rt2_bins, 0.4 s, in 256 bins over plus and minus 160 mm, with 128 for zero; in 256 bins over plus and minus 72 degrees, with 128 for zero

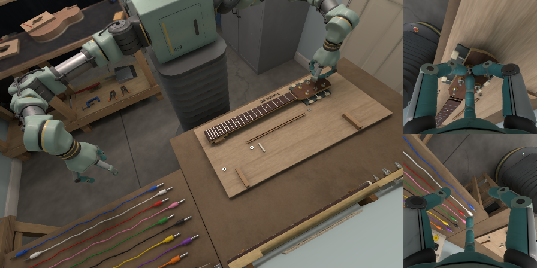R 420 -483 165, 0 0 -100, -36 93 0, 80, tips 0 -48 147, 42 24 147, -42 24 147. L 387 477 58, 2 -5 -100, 52 85 -3, 13, tips 0 14 132, 13 -7 132, -12 -7 133. Base. Camera 825 -177 739, -53 9 -84, 41 90 -16

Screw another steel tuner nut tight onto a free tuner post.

0 128 128 128 128 128 128 112 128 128 128 128 128 128 128 128 128 128 128 128 128 133 217 233 128 128 128 128 128 128 128 128 128 128 128 128
